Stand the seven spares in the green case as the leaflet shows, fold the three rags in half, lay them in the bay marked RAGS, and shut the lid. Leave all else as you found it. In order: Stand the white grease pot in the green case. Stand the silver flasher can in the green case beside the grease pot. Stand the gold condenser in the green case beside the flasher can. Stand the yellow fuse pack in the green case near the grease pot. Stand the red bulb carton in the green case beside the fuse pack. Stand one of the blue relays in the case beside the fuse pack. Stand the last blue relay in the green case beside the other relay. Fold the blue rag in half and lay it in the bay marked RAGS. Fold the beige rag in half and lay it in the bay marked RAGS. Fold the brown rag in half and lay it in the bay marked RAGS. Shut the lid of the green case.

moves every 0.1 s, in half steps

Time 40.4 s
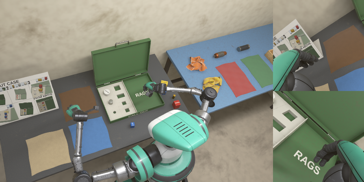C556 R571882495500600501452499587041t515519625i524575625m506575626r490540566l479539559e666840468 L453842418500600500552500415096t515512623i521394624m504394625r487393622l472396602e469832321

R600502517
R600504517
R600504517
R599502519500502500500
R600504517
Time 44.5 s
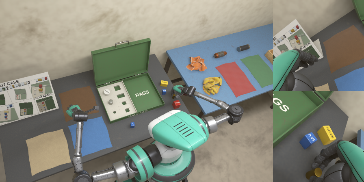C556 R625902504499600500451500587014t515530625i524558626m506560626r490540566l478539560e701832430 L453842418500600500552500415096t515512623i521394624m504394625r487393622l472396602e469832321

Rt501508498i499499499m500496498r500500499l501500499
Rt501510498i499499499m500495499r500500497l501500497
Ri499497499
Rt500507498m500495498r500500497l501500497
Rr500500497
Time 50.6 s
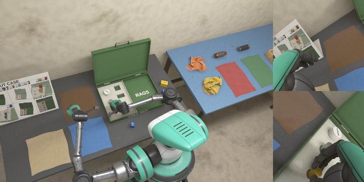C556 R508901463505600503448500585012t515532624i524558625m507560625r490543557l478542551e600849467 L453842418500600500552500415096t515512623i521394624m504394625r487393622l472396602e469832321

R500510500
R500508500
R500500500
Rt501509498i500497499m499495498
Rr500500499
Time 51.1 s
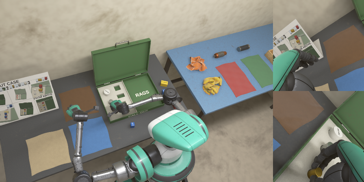C556 R508901463505600503448500585011t516532624i524558625m506560625r490543557l478542551e600849467 L453842418500600500552500415096t515512623i521394624m504394625r487393622l472396602e469832321

hold
hold
hold
Rt501508498
Rt500504499i500499500m500498499
Rt499500500i500501500m500501500
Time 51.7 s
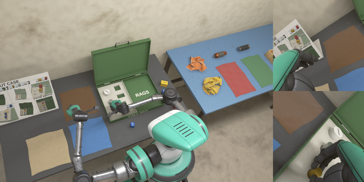C556 R508901463505600503448500585012t516532624i524558625m506560625r490543556l478542551e600849467 L453842418500600500552500415096t515512623i521394624m504394625r487393622l472396602e469832321

Rt500499500
Rt500498500i500502500m500501500
Rt500498500i500502500m500502500
Rt500497500i500504500m500504500
R501498498t500493500i500509500m500508500r500499504l500500502
Rt500495500l500498505
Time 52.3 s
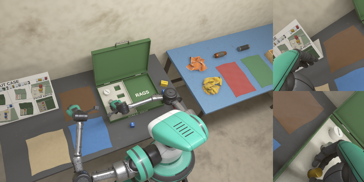C556 R508901463505600503448500585023t515527624i524564625m506566625r490542557l478542552e600849467 L453842418500600500552500415096t515512623i521394624m504394625r487393622l472396602e469832321

Rr500497504l500499503
Rt500499500r500497504l501498504
Ri499501500r500498503
Rr500500502l501499503
Rr500500502l500500502
Rl500500502
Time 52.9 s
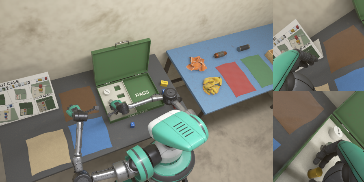C556 R508901463505600503448500585031t515524624i523569625m506570625r490539564l479539559e600849467 L453842418500600500552500415096t515512623i521394624m504394625r487393622l472396602e469832321

Rr500501501
Rr500501501
hold
R500492500
R500478500
R500460500
R502448501
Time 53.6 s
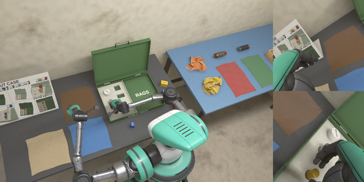C556 R508897463505600503448500585031t515524624i523570625m506570625r490540566l479539560e600847467 L453842418500600500552500415096t515512623i521394624m504394625r487393622l472396602e469832321

R509448505
R519452514500502500500t500499500i500501501m501501500
R540464527498508499500t500498500i500502501m501502500
R561476542499514502500t500499500i500501500m500501500
R576486552499516502500t500498500i500502500m500502500
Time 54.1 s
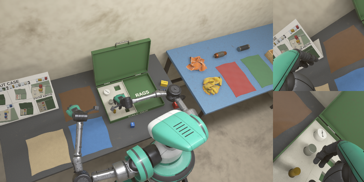C556 R513887467505600502451501587033t515523624i523571626m507571625r490540566l479539560e607843471 L452842418500600500552500415096t515512623i521394624m504394625r487393622l472396602e469832321

R582490558499518502500t500499500i500500499m499500500
R582490558499518502500t500498500i500502500m500502500
R582492558499518502500t500499500i500501500m500501500e580504514
R583492556499516502500t500497500i500503500m500503500e584504509
R583492556499518502500t500499500i500501500m500501500e580502505
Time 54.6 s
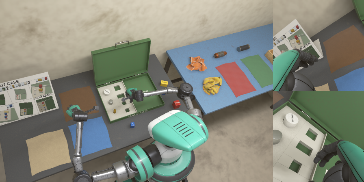C556 R536885482502600501466500594038t515521624i524573625m506573625r490540566l479539560e628843475 L452842418500600500552500415096t515512623i521394624m504394625r487393622l472396602e469833321

R582490558499518502500t500497500i500502500m500502500
R582492558499518502500t500499500i500501500m501500500
R582492558499516502500t500498500i500502500m500502500
R582494558500516500500t501500500i500501500m500501500
R582496558500516500500t500498500i500502500m500502500
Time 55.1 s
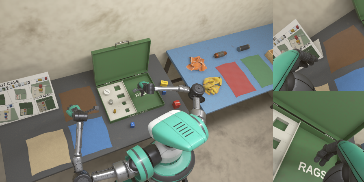C556 R557883497500600500480500598042t515518624i524576625m506576626r490540566l479539560e648842474 L453842418500600500552500415096t515512623i521394624m504394625r487393622l472396602e469832321

R581500559500516500500t500499500i500501500m500500499
R581502559500516500500t500498500i500502500m500502500
R581504559500516500500t500499500i500501500m500501500
R581504559500516500500t500498500i500502500m500502500
R581504559501516498500t500499500i500500501m500501500
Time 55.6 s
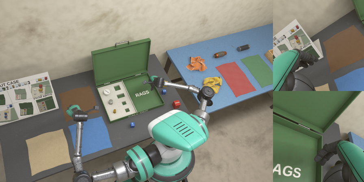C556 R578883512499600499495501600046t515517624i524578625m506577625r490540566l479539560e663841469 L453842418500600500552500415096t515512623i521394624m504394625r487393622l472396602e469832321

R579504558501514498500t500498500i500501500m500502500
R579504558500514500500t500499500m500501500
R581504559500516500500t500498500i500502500m500502500
R581502559500516500500t500499500i500501500m499500500
R572506554500514500500t500498500i500501500m500501500
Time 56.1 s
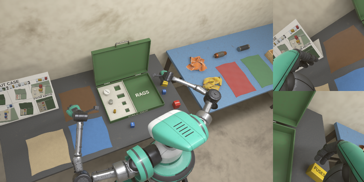C556 R598884527500600499508501600050t515514624i524579626m506579625r490540566l479539560e673840464 L453842418500600500552500415096t515512623i521394624m504394625r487393622l472396602e469832321

R561512545500512500500i500501500
R542522531501508498500
R521528515501504498500
R507528504
R500522500
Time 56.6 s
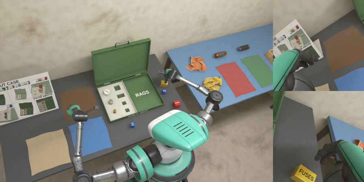C556 R608890534500600499514501599052t515513624i524580626m506580625r490540566l479539560e676841462 L453842418500600500552500415096t515512623i521394624m504394625r487393622l472396602e469832321

R501512498
R500504500
R500500500
hold
hold
R500504500
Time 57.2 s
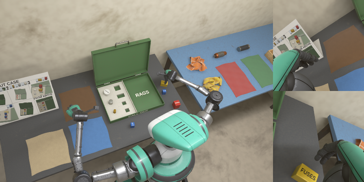C556 R608891534500600499514501599052t515513624i524580626m506580625r490540566l479539560e676842462 L453842418500600500552500415096t515512623i521394624m504394625r487393622l472396602e469832321

R500510500t500501500i500499500
R500518500500502500500m500499500
R500526500
R500530500t500503500i500498500
R502532501502502501500t501508499i500496499m500497499r500501498l500500498
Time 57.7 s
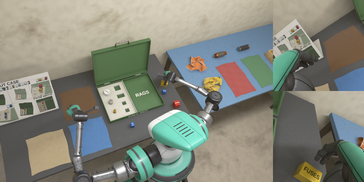C556 R608897534500600499515501599050t515515624i524579626m506579625r490540566l479539560e675843462 L453842418500600500552500415096t515512623i521394624m504394625r487393622l472396602e469832321

R502528501t500502500i500499500m500499500r499500500l501500500
R500526500t500499500r500500501
R500520500l500500501
R500514500
R500508500
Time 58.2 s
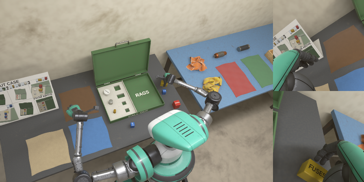C556 R608903535500600500516500599047t515516624i524578626m506578625r490540566l479539560e675844462 L453842418500600500552500415096t515512623i521394624m504394625r487393622l472396602e469832321

hold
R500500500
Rt500503500i500496500m500497500
Rt500505500i500495500m500495500
Ri500494500m500495500
Rt500504500i500494500m500495500
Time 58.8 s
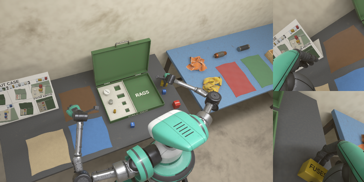C556 R608903535500600500516500599038t515520624i524573626m506574625r490540566l479539560e675844462 L453842418500600500552500415096t515512623i521394624m504394625r487393622l472396602e469832321

Rt500504500i500494500m500495500
Ri500494500m500495500
Rt500504500i500494500m500495500
Rt500499500i500499500m500495500
Rt500501500i500498499m500499500
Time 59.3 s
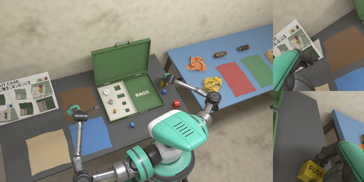C556 R608903535500600500516500599029t515523625i524567626m506567625r490540566l479539560e675844462 L453842418500600500552500415096t515512623i521394624m504394625r487393622l472396602e469832321

Rt500506499i499496499m500499499r500500499l500500499
Rt501511498i499494499m500498499r500500497l501500497
Rt501512498m500496499
Ri499493499r500500497l501501497
Ri499493498m500495498r500500497
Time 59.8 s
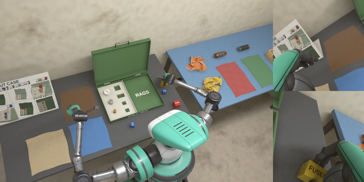C556 R608903535500600500516500599028t515524624i524566626m507567625r490540563l479539557e675844462 L453842418500600500552500415096t515512623i521394624m504394625r487393622l472396602e469832321

Rl500500498
Rr500500497l500500498
hold
Rr500501497l500501498
hold
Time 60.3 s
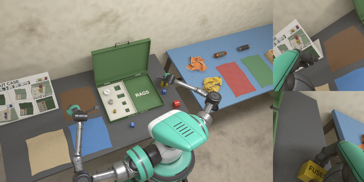C556 R608903535500600500516500599028t515523624i524565626m507566625r491540559l479540553e675844462 L453842418500600500552500415096t515512623i521394624m504394625r487393622l472396602e469832321

R500496500
R500484500m499496499r499501498l500501498
R500468500
R500452500
R498444499r500502499e502480501
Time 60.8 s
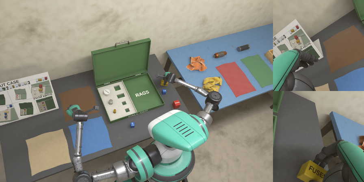C556 R608899535500600500516500599028t515523625i523565626m506566625r490542556l478542551e675843462 L453842418500600500552500415096t515512623i521394624m504394625r487393622l472396602e469832321

R494444499
R484448495
R465462485498494499500
R442474476500488500500
R425484470500484500500
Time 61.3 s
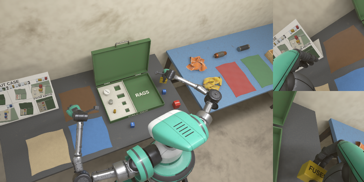C556 R601887532500600500512500599028t515523625i523565626m506566625r490543555l478542551e673840464 L453842418500600500552500415096t515512623i521394624m504394625r487393622l472396602e469832321

R415490466500484500500
R412494467500484500500
R411494466500482500500
R413494465500482500500
R412492464500482500500
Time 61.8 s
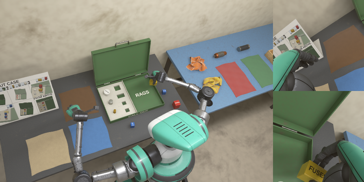C556 R579885524500600500497500600028t515523625i523565626m506566625r490543555l478542551e661842470 L453842418500600500552500415096t515512623i521394624m504394625r487393622l472396602e469832321

R413492465500484500500
R412494464500484500500
R413498465499484502500
R412500464499484502500
R412502467500484500500
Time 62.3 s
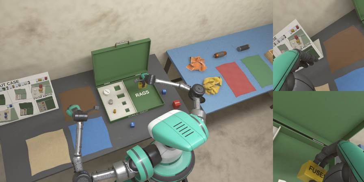C556 R556884515500600500483500599028t515523625i523565626m506566625r490543555l478542551e645843474 L453842418500600500552500415096t515512623i521394624m504394625r487393622l472396602e469832321

R411504466500484500500
R413506465500484500500
R413506465501484503500
R412506467501484503500
R415508466500486500500
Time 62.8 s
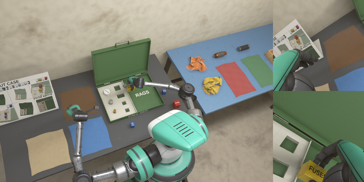C556 R536885507500600500470500595028t515523625i523565626m506566625r490543555l478542551e627844475 L452842418500600500552500415096t515512623i521394624m504394625r487393622l472396602e469832321

R425512470500486500500
R438516475502488501500
R460526485
R479532489
R490534494
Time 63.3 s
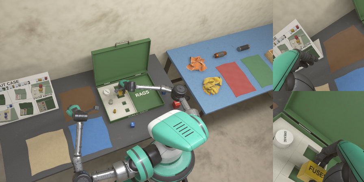C556 R520891501500600500462500592028t515523625i523565626m506566625r490543555l478542551e615846473 L452842418500600500552500415096t515512623i521394624m504394625r487393622l472396602e469832321

R493530496
R495524497
R497516498
R498506499
hold
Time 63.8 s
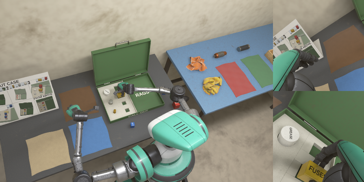C556 R518896500500600500462500592028t515523625i523565626m506566625r490543555l478542551e614848472 L452842418500600500552500415096t515512623i521394624m504394625r487393622l472396602e469832321

hold
hold
R500500504500504500500
R499504506500508500500
R498506503
R500506500
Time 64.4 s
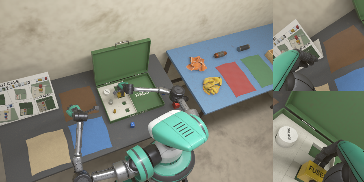C556 R518897501500600500465500594028t515523625i523565626m506566625r490543555l478542551e613848472 L452842418500600500552500415096t515512623i521394624m504394625r487393622l472396602e469832321

R501508498
R501510498
R500510500
R500498500
hold
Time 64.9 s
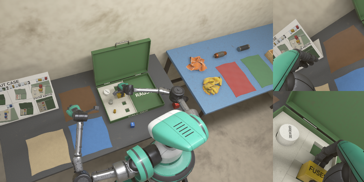C556 R518899501500600500465500594028t514523625i523565626m506566625r490543555l478542551e613849472 L453842418500600500552500415096t515512623i521394624m504394625r487393622l472396602e469832321

hold
hold
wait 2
Rt501511498i500495499
hold
R502500497
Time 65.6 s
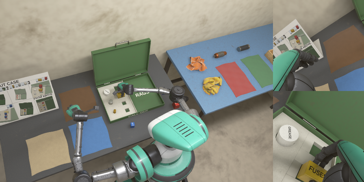C556 R518898501500600500465500594028t514523625i524566626m506566625r490543555l478542551e613849472 L453842418500600500552500415096t515512623i521394624m504394625r487393622l472396602e469832321

hold
R501504498
R500506500
R500508500
R500506500
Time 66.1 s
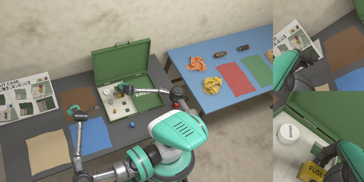C556 R518900501500600500465500594028t515523625i524566626m506566625r490543555l478542551e613849472 L453842418500600500552500415096t515512623i521394624m504394625r487393622l472396602e469832321

R500508500
R500508500
R501508498
R501506498
R500506500
